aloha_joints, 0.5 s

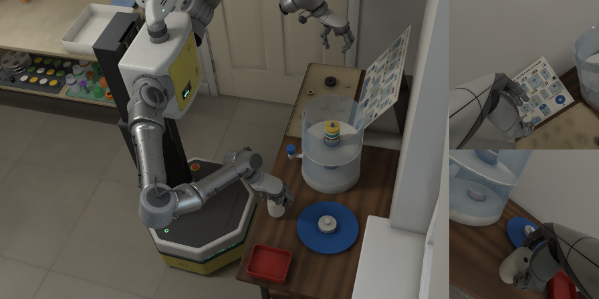R joints 51 77 -65 126 -140 63 -106, 513 -277 850, 2 0 -100, 100 0 2, 52, tips 13 15 134, 26 82 136, 7 83 135, -11 46 60. L joints 122 79 -121 130 66 -52 84, 608 256 1100, 0 0 -100, -100 0 0, 44, tips 14 -20 134, 26 -81 135, 7 -80 135, -11 -44 71. Torso joints 700. Base. Camera 866 -1249 2382, -30 57 -76, 94 32 -13
[2.121, 1.384, -2.112, 2.276, 1.145, -0.905, 1.468, 0.42, 0.014, -0.020, 0.134, 0.026, -0.081, 0.135, 0.007, -0.080, 0.135, -0.011, -0.044, 0.071, 0.886, 1.346, -1.133, 2.205, -2.446, 1.092, -1.849, 0.50, 0.013, 0.015, 0.134, 0.026, 0.082, 0.136, 0.007, 0.083, 0.135, -0.011, 0.046, 0.060, 0.700, 0.000, 0.000, 0.000]

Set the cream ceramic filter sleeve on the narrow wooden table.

[2.121, 1.384, -2.112, 2.276, 1.145, -0.906, 1.468, 0.43, 0.014, -0.020, 0.134, 0.026, -0.082, 0.135, 0.007, -0.080, 0.135, -0.011, -0.044, 0.072, 0.848, 1.319, -1.147, 2.184, -2.508, 1.076, -1.832, 0.36, 0.012, 0.034, 0.131, 0.025, 0.073, 0.134, 0.006, 0.074, 0.133, -0.011, 0.045, 0.061, 0.700, 0.000, 0.000, 0.000]
